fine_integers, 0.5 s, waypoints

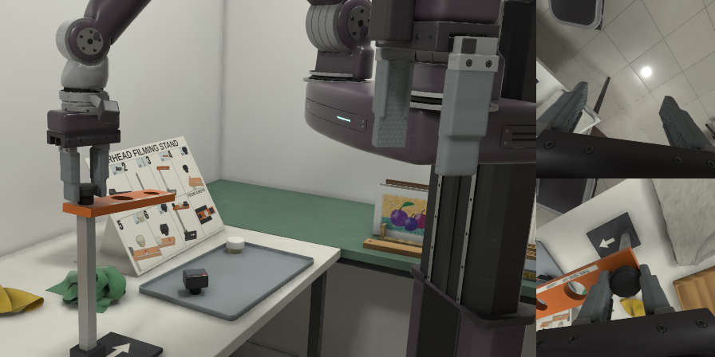R 520 -41 1097, 1 1 -100, 83 56 1, 36. L 251 458 1258, 0 -1 -100, 0 100 -1, 94. Base. Camera 492 868 1333, -27 -94 -23, -96 27 4
52049,-4150,109718,14748,27654,161,3627,25084,45817,125794,20,31392,-154,9400,0,0,0

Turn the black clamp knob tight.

52063,-4113,109827,26742,16581,298,3000,25067,45776,125813,0,31425,14,9400,1,1,0
